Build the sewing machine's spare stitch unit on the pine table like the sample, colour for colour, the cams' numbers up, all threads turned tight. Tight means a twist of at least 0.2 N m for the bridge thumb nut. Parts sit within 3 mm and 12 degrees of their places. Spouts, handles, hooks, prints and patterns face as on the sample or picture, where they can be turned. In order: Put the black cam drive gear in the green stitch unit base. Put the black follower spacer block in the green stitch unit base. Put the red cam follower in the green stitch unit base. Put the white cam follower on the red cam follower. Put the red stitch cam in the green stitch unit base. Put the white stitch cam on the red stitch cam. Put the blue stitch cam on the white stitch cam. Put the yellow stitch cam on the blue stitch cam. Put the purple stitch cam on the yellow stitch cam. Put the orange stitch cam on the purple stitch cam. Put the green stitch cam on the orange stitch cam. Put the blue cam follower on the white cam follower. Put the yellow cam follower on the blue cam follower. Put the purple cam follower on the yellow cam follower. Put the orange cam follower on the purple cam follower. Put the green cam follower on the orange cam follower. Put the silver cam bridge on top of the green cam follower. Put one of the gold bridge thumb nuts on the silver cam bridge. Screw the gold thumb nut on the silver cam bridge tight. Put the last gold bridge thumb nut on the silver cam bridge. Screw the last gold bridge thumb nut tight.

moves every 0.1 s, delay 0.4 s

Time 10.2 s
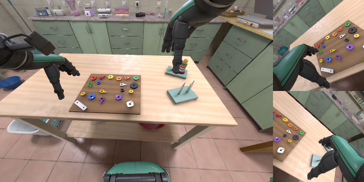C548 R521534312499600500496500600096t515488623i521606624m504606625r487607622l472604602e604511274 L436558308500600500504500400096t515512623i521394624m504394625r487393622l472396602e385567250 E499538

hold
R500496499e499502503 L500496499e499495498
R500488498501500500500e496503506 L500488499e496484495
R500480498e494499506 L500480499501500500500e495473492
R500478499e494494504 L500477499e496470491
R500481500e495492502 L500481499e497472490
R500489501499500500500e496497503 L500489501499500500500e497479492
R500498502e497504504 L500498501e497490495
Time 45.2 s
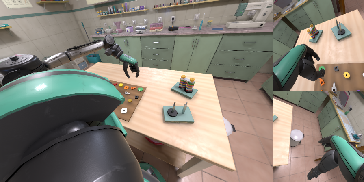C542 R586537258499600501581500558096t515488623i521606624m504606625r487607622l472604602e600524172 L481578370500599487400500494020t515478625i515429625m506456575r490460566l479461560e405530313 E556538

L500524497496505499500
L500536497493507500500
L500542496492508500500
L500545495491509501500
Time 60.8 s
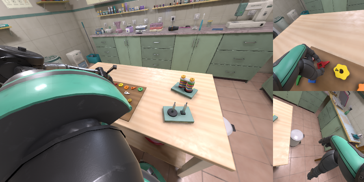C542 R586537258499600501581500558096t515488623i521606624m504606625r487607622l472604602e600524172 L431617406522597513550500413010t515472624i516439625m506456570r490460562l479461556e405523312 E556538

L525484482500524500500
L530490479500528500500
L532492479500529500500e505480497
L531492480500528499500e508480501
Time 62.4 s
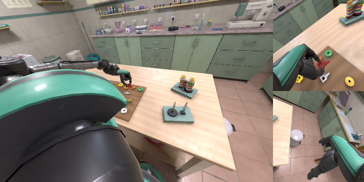C542 R586537258499600501581500558096t515488623i521606624m504606625r487607622l472604602e600524172 L472599377518597483431500427009t516472624i515439625m506456567r490458559l479460554e400526304 E556538

L534491477500530499500t500495499i500504499m500500501
L534491477500530499500r500501501l501501501
L534491476500530500500m500500502
L534491476500530500500
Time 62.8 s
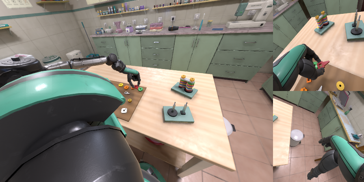C542 R586537258499600501581500558096t515488623i521606624m504606625r487607622l472604602e600524172 L486596367509597476406500465009t516472624i515439625m506456565r490458559l478459553e404531312 E556538

L534491476499530500500l500500501
L534491476499530500500
L534491476500530500500
L534491476500530500500
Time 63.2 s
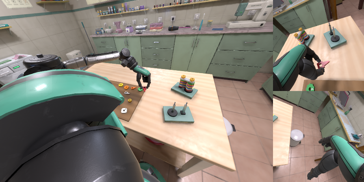C542 R586537258500600501581500558096t515488623i521606624m504606625r487607622l472604602e600524172 L501592357498597475400500509009t516472624i515438626m506456566r490459559l479460554e413534324 E556538

L534491475500530500500
L534492475500530500500e550501517
L533493475500530500500e552499513
L533495475500529500500e554500509
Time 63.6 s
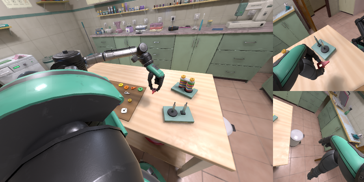C542 R586537258500600501581500558096t515488623i521606624m504606625r487607622l472604602e600524172 L515588348487597478415500552009t515472624i515438626m507456567r490459560l478460555e429536335 E556538

L533498475500529500500e557501505
L533500476500529500500e556499500
L532500476500529500500e557497496
L527502479500525500500i501505499m500500501
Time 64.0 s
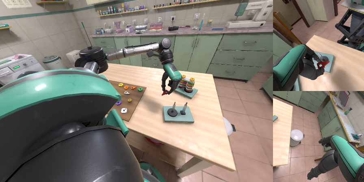C542 R586537258500600501581500558096t515488623i521606624m504606625r487607622l472604602e600524172 L529585337479597486446500584009t515472624i515438626m507456567r490459560l478460555e450537343 E556538

L521508483500520500500t500494499
L514508489500513499500t500493498i501507498m500500499l500500499
L505506495t500495499i500505499m500500499
Ll501500500
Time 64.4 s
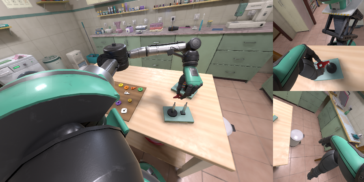C542 R586537258500600501581500558096t515488623i521606624m504606625r487607622l472604602e600524172 L543585328475597496487500599009t515472624i515438626m507456567r490459560l478460555e474537344 E556538

Li501505499m500500501
L500499500
L500501500
L500504500500501500500
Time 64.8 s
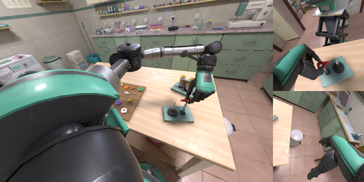C542 R586537258499600501581500558096t515488623i521606624m504606625r487607622l472604602e600524173 L550587323475597501507500600009t515471624i515438626m507456567r490459560l478460554e485538341 E556538

L500509501
L500515501
L500517500
L500514500
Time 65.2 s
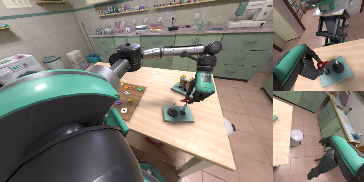C542 R586537258499600501581500558096t515488623i521606624m504606625r487607622l472604602e600524172 L550587323475597501507500600009t515471624i516438626m507456568r490459560l479460554e485538341 E556538

L500514500
L499517500
L499521499e502504498
L500521500
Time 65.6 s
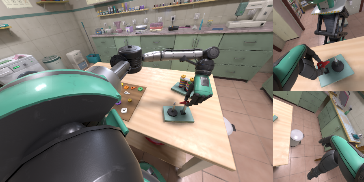C542 R586537258499600501581500558096t515488623i521606624m504606625r487607622l472604602e600524172 L550593323475597501508501600009t515471624i516438626m507456568r490459560l479460554e486540341 E556538

L500521500
L500523500
L500517500
L500510500
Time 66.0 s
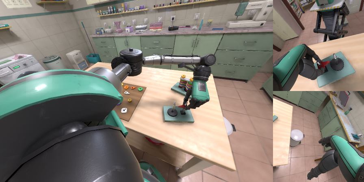C542 R586537258499600501581500558096t515488623i521606624m504606625r487607622l472604602e600524172 L550601323475597501508501600009t515471624i516438626m507456568r490459560l479460554e487543341 E556538

L500504500t501498499i500503499
Lt499500500i500501500
Lt500501500i500499500
Lt500502500i500498500
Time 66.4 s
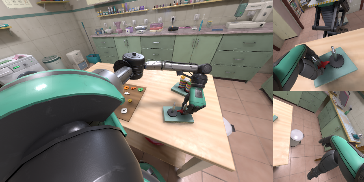C542 R586538258499600501581500558096t515488623i521606624m504606625r487607622l472604602e600524172 L550610323474597501508501600009t515471624i516438626m507456568r490459560l479460554e488547340 E556538

Lt500502500i500497500
Lt500503500i500497500
Lt500504500i500493499m500500502r500500502l500500502
Lt500502500
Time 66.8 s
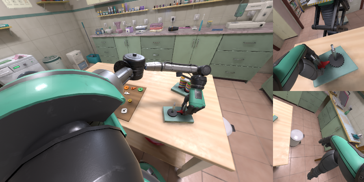C542 R586538258499600501581500558096t515488623i521606624m504606625r487607622l472604602e600524172 L550611323475597501508500600011t515473624i516437626m507456568r490459560l479460554e488547340 E556538

Li499496499m500500502l500500503
Li499499500m500501504r500500502
Lm500501504
Lm500500502r500500502l500500501
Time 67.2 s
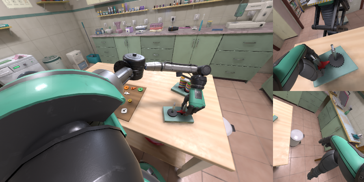C542 R586538258499600501581500558096t515488623i521606624m504606625r487607622l472604602e600524172 L550611323475597501508500600017t515476624i516432626m507456569r490459561l479460555e488547340 E556538

Li500501500m500499502r500500502
Ll500501501
hold
L500492500r500501501
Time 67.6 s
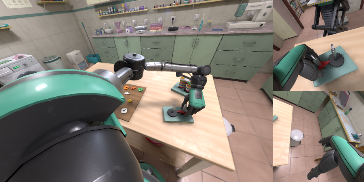C542 R586538258499600501581500558096t515488623i521606624m504606625r487607622l472604602e600524172 L550611323475597501508500600018t515476624i515429625m507457573r490459564l478460558e488547340 E556538

L500478500l501500501
L500463500r500501501
L500450499e496479504
L493452503500494501500t500501500i500499500e486479506
L482464511500484501500
L472480518500476500500
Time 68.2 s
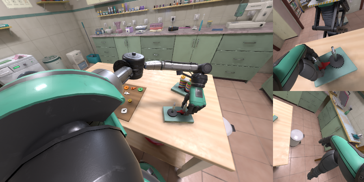C542 R586538258499600501581500558096t515488623i521606624m504606625r487607622l472604602e600524172 L550607323475597501508501600018t515476624i515430625m507456574r490460565l478461559e487546340 E556538

L467492521500472500500
L465499522500470500500
L465501521499469500500
L465503520499470500500
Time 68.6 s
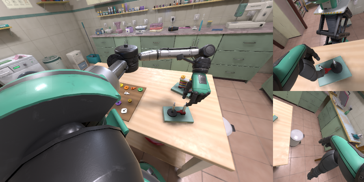C542 R586538258499600501581500558096t515488623i521606624m504606625r487607622l472604602e600524173 L546589325474597499497500600019t515477624i515429625m507456574r490460566l479461560e480538343 E556538

L466506521500470501500
L466509521500470501500
L465511521500470500500
L465511521500470500500
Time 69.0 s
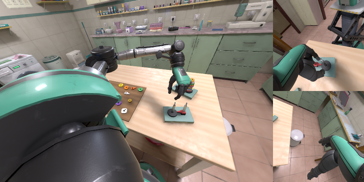C542 R586538258499600501581500558096t515488623i521606624m504606625r487607622l472604602e600524172 L532587334478597489455500589020t515477624i515429625m507456574r490460566l479461560e455538344 E556538

L465511521500470500500e456496475
L465511520500470500500e458498472
L465511520500470500500
L465511520501471500500
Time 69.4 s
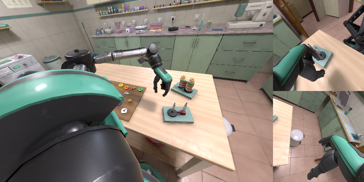C542 R586538258499600501581500558096t515488623i521606624m504606625r487607622l472604602e600524172 L517591342484597480421500561020t515477624i515429625m507456574r490460566l479461560e432537337 E556538

L464513519500471500500
L465511520500470500500
L465511520500470500500
L465511520501470500500
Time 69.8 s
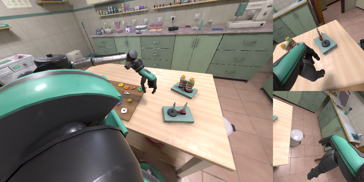C542 R586537258499600501581500558096t515488623i521606624m504606625r487607622l472604602e600524172 L503595351495597475402500520020t515477624i515429625m507456574r490460566l479461560e414535324 E556538

L465511519500470500500
L465511519500470500500
L466511519501470501500e491490480
L467511518500471501500e494488484
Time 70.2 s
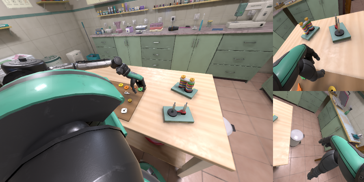C542 R586537258499600501581500558096t515488623i521606624m504606625r487607622l472604602e600524172 L488600359506597475403500476020t515477624i515429625m507456574r490460566l479461560e403532311 E556538

L468510518500472500500
L470509516501475500500
L476507513501480500500
L485505508500487500500
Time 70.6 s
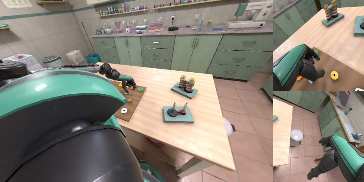C542 R586537258499600501581500558096t515488623i521606624m504606625r487607622l472604602e600524172 L473605367516597480423500436020t515477624i515429625m507456574r490460566l479461560e398528301 E556538

L494502504500494501500
L499501501
L500500500500500500500
hold
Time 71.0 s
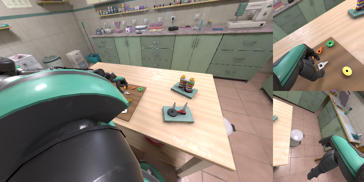C542 R586537258499600501581500558096t515488623i521606624m504606625r487607622l472604602e600524172 L461609374523597488452501413020t515477624i515429625m507456574r490460566l479461560e398521298 E556538

hold
L505506502
L509513503
L508516503
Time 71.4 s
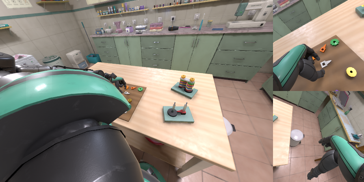C542 R586537258499600501581500558096t515488623i521606624m504606625r487607622l472604602e600524172 L459610375523597489456500410020t515477624i515429625m507456574r490460566l479461560e399519299 E556538

L504514502
L501510500
L500506500
hold
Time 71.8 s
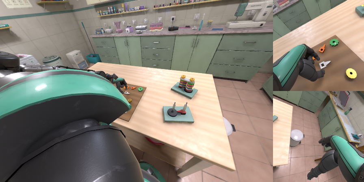C542 R586537258499600501581500558096t515488623i521606624m504606625r487607622l472604602e600524173 L461612376523597489456500410020t515477624i515429625m507456574r490460566l479461560e400519302 E556538

hold
Lt500498500i500502500
Lt500496500i500505500
hold
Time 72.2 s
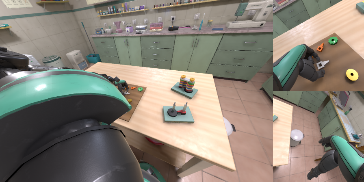C542 R586537258499600501581500558096t515488623i521606624m504606625r487607622l472604602e600524172 L462617377523597489456500410020t515477624i515429625m507456574r490460566l479461560e401521305 E556538

Lt500496500i500505500
Lt500496500i500505500
Lt500496500i500505500
Lt500496500i501505500
Lt500495500i501505500
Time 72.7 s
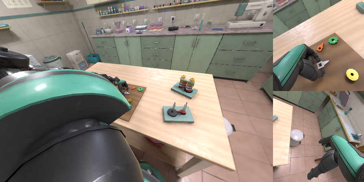C542 R586537258499600501581500558096t515488623i521606624m504606625r487607622l472604602e600524172 L462617377523597489456500410016t515475624i515433625m507456574r490460566l479461560e401521305 E556538

Lt500498499i500502499
L500501500t500493498i500505498m500500498r500499498l500500499
Li501506498m500500497r500500497l500500497
hold
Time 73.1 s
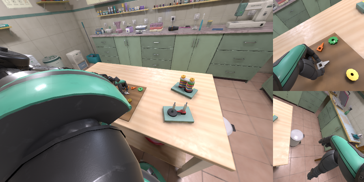C542 R586537258499600501581500558096t515488623i521606624m504606625r487607622l472604602e600524172 L462617377523597489456500410011t515473625i515438626m507456574r490460566l479461560e401521305 E556538

Lm500500497r500500497l500500497
Lm500500497r500500497
Lm500500497r500500497l500500498
L500498500m500500497r500499497l500499498
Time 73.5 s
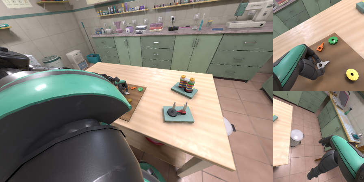C542 R586537258499600501581500558096t515488623i521606624m504606625r487607622l472604602e600524172 L462617377523597489456500410010t516472624i515439625m507456573r490460564l479461558e401521305 E556538

L502487499500502500500
L506476497500505500500i500505499m500500497l500499498
L516475490500514500500t501495499i500503499m500500499r499499500l500500499
L526481484500523500500i500504499l500500501
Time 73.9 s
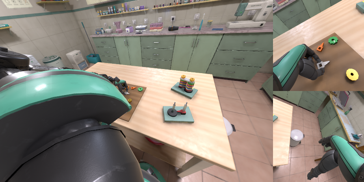C542 R586537258499600501581500558096t515488623i521606624m504606625r487607622l472604602e600524172 L462617377523597489456500410010t515472624i516439625m507456569r491460561l479460555e401521305 E556538

L531485482500528500500m499500501r500500501
L533487482500529500500r500500501
L533488481500530500500
L533488480499530500500
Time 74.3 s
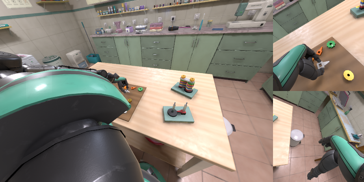C542 R586537258499600501581500558096t515488623i521606624m504606625r487607622l472604602e600524172 L465610375522597487448500415010t515472624i515439626m507456566r490459559l478459553e399521301 E556538

L534487480499530499500
L534487480500529499500
L533488480500529500500
L533487480500530500500
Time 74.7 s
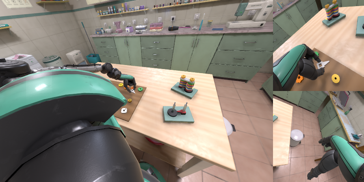C542 R586537258499600501581500558096t515488623i521606624m504606625r487607622l472604602e600524172 L478604366514597479417500444010t515472624i515438626m506456567r490459560l478459554e400529305 E556538

L534487480499530500500
L534487480499529500500
L534488480500529500500
L533488479500529500500
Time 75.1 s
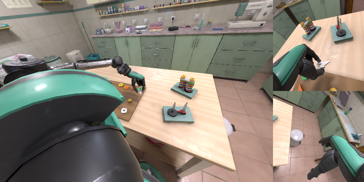C542 R586537258499600501581500558096t515488623i521606624m504606625r487607622l472604602e600524172 L493598358504597475401500485010t515472624i515438626m506456567r490459560l478459555e406532315 E556538

L533487479500529500500
L533487479500529500500
L533488479499529500500
L533488479499529500500
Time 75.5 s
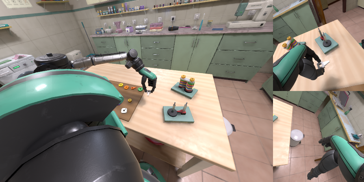C542 R586537258500600501581500558096t515488623i521606624m504606625r487607622l472604602e600524172 L507593349492597476404500529010t515472624i515438626m506456567r490459560l478459555e418535328 E556538

L533490478500530500500e552499515
L533493478500530500500e554497511
L533496478500529500500
L532499478500529500500
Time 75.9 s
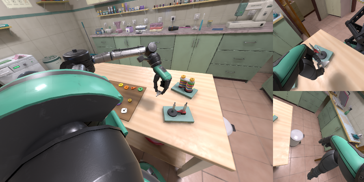C542 R586537258500600501581500558096t515488623i521606624m504606625r487607622l472604602e600524172 L521588341483597481426500567010t515472624i515438626m506456567r490459560l478459555e436537339 E556538

L531499479500528500500
L529501480500526500500
L524506484501522500500
L518509488501517499500i501505498
